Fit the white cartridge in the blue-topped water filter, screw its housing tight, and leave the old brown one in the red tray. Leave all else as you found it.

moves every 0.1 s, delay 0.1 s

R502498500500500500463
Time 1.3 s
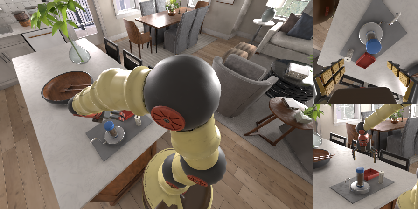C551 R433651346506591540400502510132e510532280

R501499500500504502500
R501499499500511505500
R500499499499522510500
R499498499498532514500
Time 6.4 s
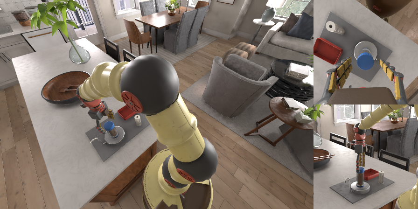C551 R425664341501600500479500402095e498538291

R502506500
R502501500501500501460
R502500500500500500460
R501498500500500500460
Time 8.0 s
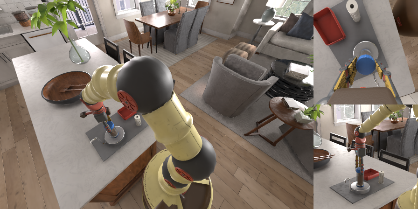C551 R425669342500600500547500412056e496539293

R501501501501444500500
R501500501501444500500
R501499501501445500500
R501499501501445500500
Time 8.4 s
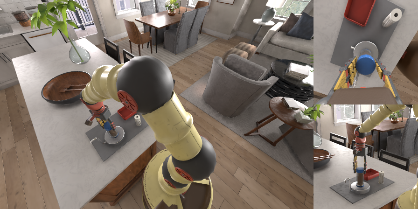C551 R425669342500600500594500466056e496539293

R501498501501445500500
R501498501501444500500
R501498501501444500500
R501498500501445500500
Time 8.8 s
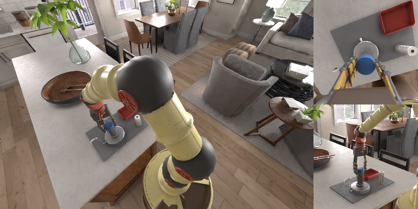C551 R425668341500600500583500555056e496539292

R501498500501445500500
R501498500501444500500
R501498500501444500500
R501498500501445500500
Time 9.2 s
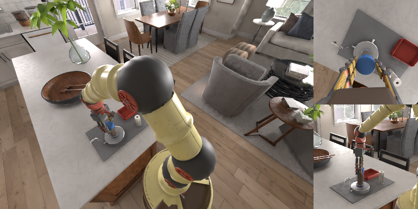C551 R425668341501600499514501599056e496539292

R501498500501446501500
R501498500501446501500
R501498500501445501500
R501498500501445501500
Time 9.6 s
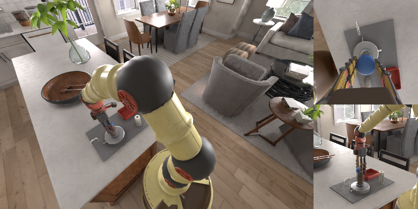C551 R425668341501600499436501577056e496539292

R501498500501445501500
R501498500501445501500
R501498500501445501500
R501498500501448501511
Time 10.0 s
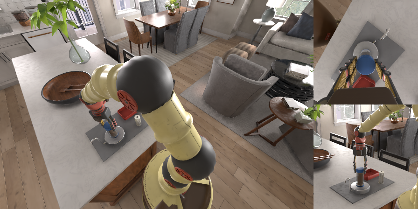C551 R425668341501600500400501504056e496539292

R501498500501460501500
R501498500501473501500
R501498500500486501500
hold
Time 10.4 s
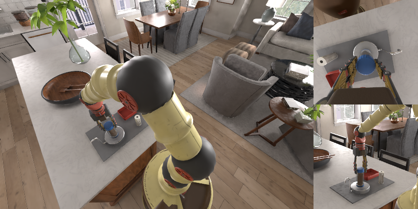C551 R425668341501600500416501445056e496539292

R502499500
hold
hold
hold
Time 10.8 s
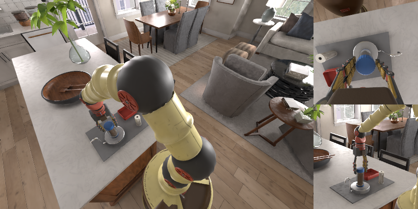C551 R425668341500600500419500442067e496539292

R502499500500523500500
R502500500500546500500
R501500500500554501500
R501499500500555501500
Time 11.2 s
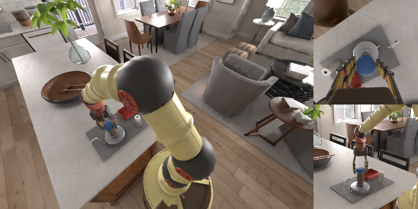C551 R425669341500600500402501483067e496539292

R502498500500555500500
R502498500500555500500
R501499500500555501500
R501499500500555501500
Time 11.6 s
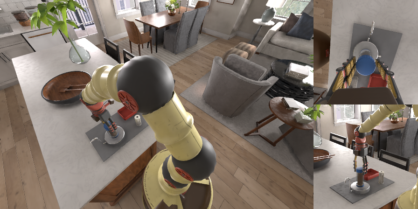C551 R425669341500600501422500562067e496539292

R502498500500554500500
R502498500499554500500
R502498500499555501500
R502498500500555501500
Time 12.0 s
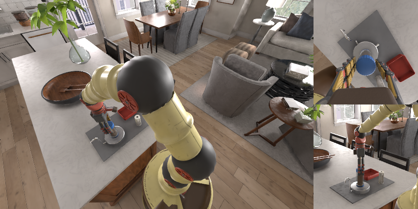C551 R425669341500600500493500600067e496539292

R502498500500554500500
R501499500499554500500
R501499500500555501500
R501499500500555501500
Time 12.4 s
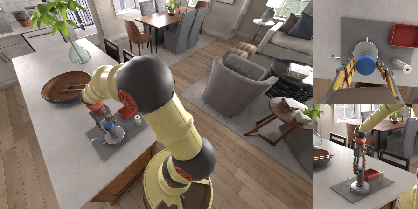C551 R425669341500600500569499572067e496539292

R502498499499555500500
R502498500499555500500
R501498500500554501500
R502499500500554501500
